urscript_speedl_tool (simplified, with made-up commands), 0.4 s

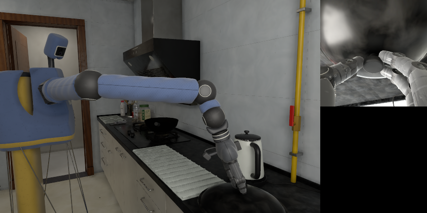R 279 377 752, 36 93 -3, 8 0 100, 27, tips 0 -29 176, 15 19 178, -15 24 178. Base. Camera 496, 0 12 99, 100 2 0

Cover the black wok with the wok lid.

speedl(in_tool([0.012, 0.023, -0.012, 0.00, 0.00, 0.00]), a=5)
rq_move(234)
set_thumb([0.000, 0.000, 0.000])
set_index([0.000, 0.000, 0.000])
set_middle([0.000, 0.000, 0.000])
set_base([0.000, 0.000, 0.000])
